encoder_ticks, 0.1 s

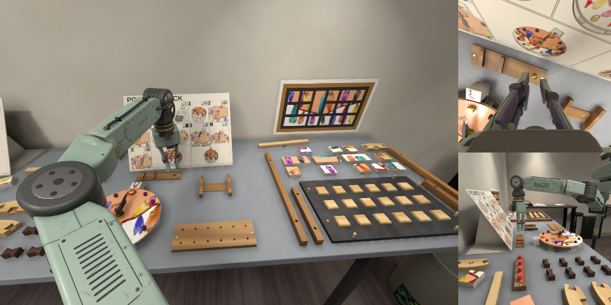R joints -53 106 90 66 -105 -96 -37, 818 202 931, 0 0 -100, 39 -92 0, 20. Torso joints 613. Base. Camera 245 -2 1362, 83 -2 -55, -2 -100 0
1447,3253,3077,2798,854,954,1630,20,613,0,0,2048

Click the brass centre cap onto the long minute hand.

1446,3237,3082,2807,866,967,1625,20,613,0,0,2048
